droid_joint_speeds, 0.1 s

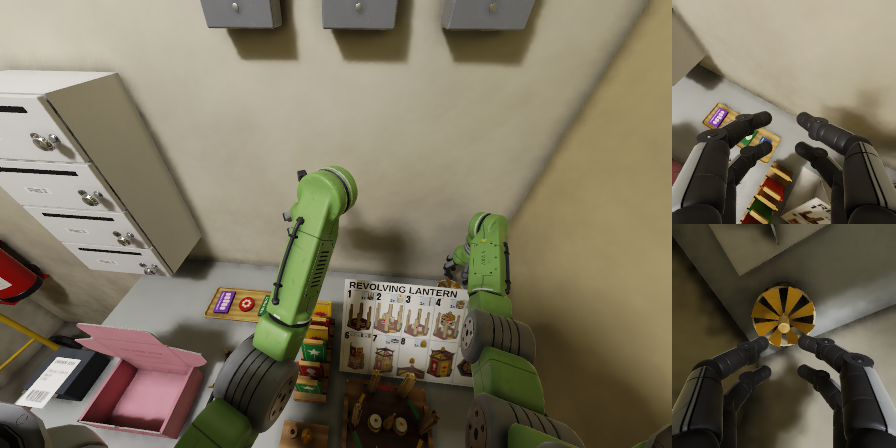R joints 20 29 33 38 143 111 63, 638 -409 145, 13 -7 -99, 49 87 0, 30, tips 18 -23 146, 18 23 147, -18 23 147, -18 -23 147. L joints -26 -1 80 60 97 137 -110, 590 86 420, 59 26 -76, 41 -91 0, 25, tips 19 21 147, 18 -21 147, -18 -21 147, -18 21 146. Torso joints 837. Base. Camera 119 -1 840, 74 2 -67, 2 -100 0

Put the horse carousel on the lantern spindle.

[0.00, 0.02, -0.01, -0.01, 0.01, -0.01, 0.01, 0.76, 0.000, 0.000, 0.000, 0.000, 0.000, 0.000, 0.000, 0.000, 0.000, 0.000, 0.000, 0.000, 0.00, 0.01, -0.01, -0.01, 0.00, 0.00, 0.00, 0.80, 0.000, 0.000, 0.000, 0.000, 0.000, 0.000, 0.000, 0.000, 0.000, 0.000, 0.000, 0.000, 0.000, 0.000, 0.000, 0.00]
